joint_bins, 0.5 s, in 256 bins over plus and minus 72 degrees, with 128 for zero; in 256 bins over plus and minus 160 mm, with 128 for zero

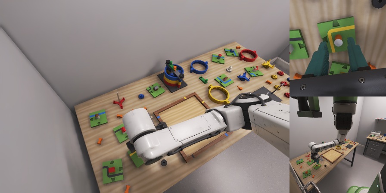R joints -110 -48 55 132 38 -97 -13, 634 52 71, 0 0 -100, -100 7 0, 36. Torso joints 547. Base. Head -41 54. Camera 498 147 658, 44 -38 -81, -65 -76 0

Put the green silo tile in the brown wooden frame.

128 132 121 116 121 138 125 99 128 128 128 128 128 128
